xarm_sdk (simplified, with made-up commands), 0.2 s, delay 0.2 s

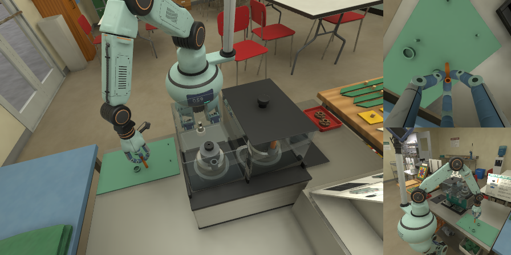R 349 -334 803, 0 0 -100, 98 22 0, 9, tips 0 -11 148, 12 7 148, -10 6 148. Base. Camera 868 -132 1418, -71 5 -70, 21 97 -15
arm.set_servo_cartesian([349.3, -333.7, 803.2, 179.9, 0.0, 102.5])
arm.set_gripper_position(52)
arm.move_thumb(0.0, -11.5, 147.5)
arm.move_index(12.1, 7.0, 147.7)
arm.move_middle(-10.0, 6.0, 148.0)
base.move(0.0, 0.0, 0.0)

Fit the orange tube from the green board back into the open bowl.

arm.set_servo_cartesian([349.2, -333.6, 804.8, 179.9, 0.0, 102.5])
arm.set_gripper_position(0)
arm.move_thumb(0.0, -3.6, 142.5)
arm.move_index(2.1, 1.0, 140.7)
arm.move_middle(0.5, -0.3, 141.4)
base.move(-0.2, 0.0, 0.0)
